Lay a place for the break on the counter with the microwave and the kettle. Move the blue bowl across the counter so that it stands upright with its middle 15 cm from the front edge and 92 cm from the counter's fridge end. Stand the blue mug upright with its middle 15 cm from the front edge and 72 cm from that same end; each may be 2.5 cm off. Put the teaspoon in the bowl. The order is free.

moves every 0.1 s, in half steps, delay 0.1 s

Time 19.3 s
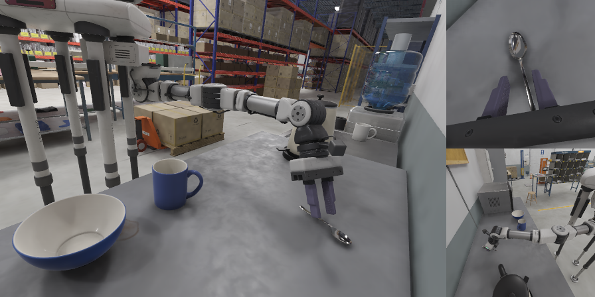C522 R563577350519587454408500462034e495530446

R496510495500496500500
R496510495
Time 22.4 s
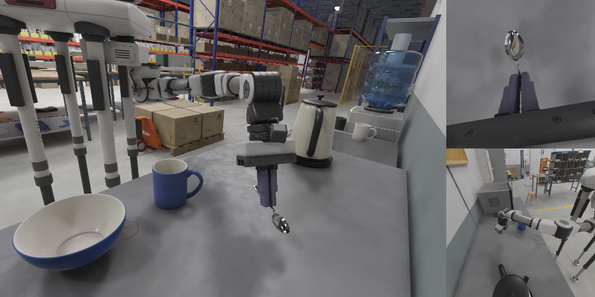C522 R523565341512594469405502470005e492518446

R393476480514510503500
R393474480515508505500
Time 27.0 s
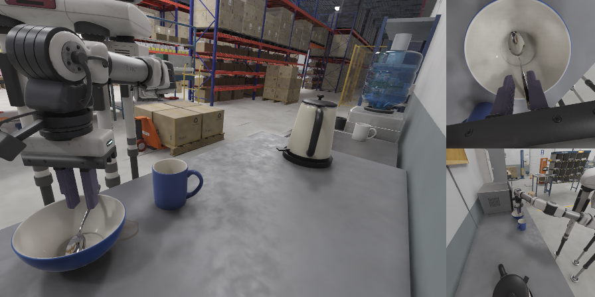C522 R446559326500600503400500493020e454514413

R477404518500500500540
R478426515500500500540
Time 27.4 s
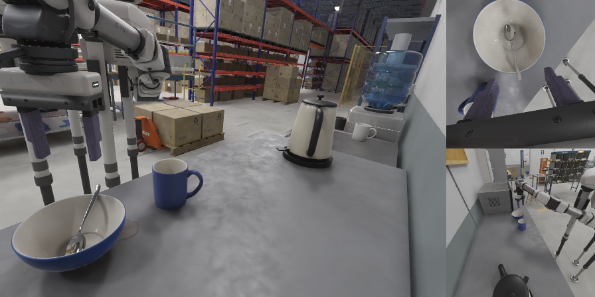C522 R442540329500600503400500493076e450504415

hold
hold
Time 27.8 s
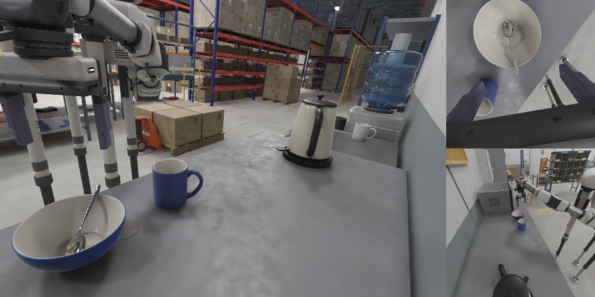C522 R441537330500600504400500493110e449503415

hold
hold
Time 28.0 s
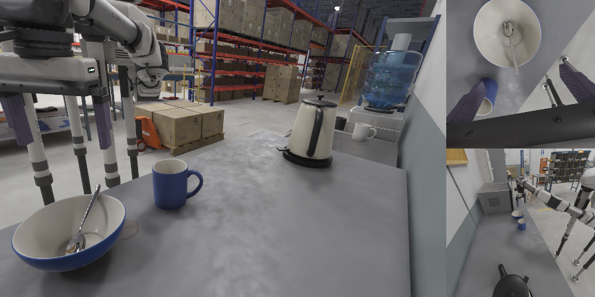C522 R441537330500600504400500493110e449503415

hold
hold
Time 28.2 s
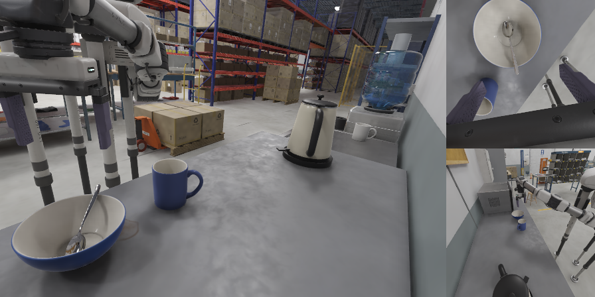C522 R441537330500600504400500493110e449503415

hold
hold
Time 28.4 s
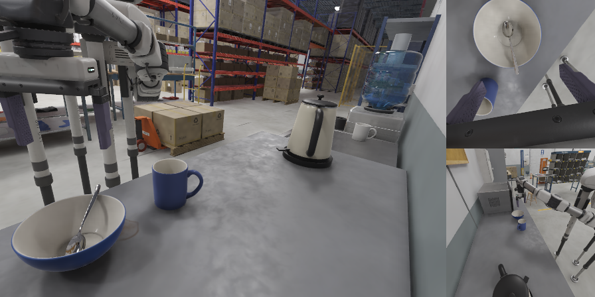C522 R441537330500600504400500493110e449503415

done
